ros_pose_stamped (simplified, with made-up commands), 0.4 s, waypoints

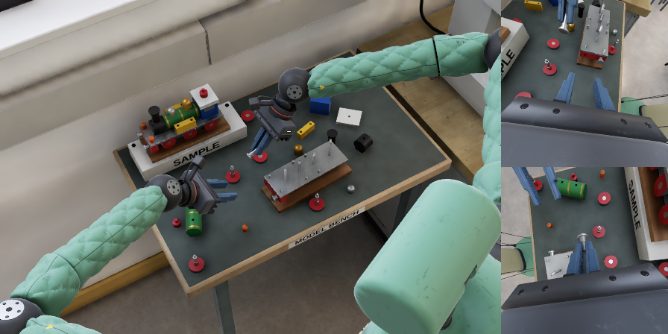R 749 -263 141, 11 56 -82, 98 -19 0, 7. L 714 -125 124, -14 -78 -61, -98 18 -1, 35. Base. Camera -73 438 1552, 45 -37 -81, -67 -74 -4
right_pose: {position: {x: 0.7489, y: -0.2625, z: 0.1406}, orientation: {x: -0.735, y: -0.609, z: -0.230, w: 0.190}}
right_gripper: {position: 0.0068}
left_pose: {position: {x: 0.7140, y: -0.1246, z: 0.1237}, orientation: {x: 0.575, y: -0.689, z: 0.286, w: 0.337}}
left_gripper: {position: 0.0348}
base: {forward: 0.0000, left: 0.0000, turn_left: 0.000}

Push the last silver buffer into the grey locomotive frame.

right_pose: {position: {x: 0.7108, y: -0.1950, z: 0.1336}, orientation: {x: -0.698, y: -0.579, z: -0.324, w: 0.269}}
right_gripper: {position: 0.0000}
left_pose: {position: {x: 0.7136, y: -0.1252, z: 0.1236}, orientation: {x: 0.576, y: -0.690, z: 0.282, w: 0.335}}
base: {forward: -0.0001, left: 0.0002, turn_left: 0.000}
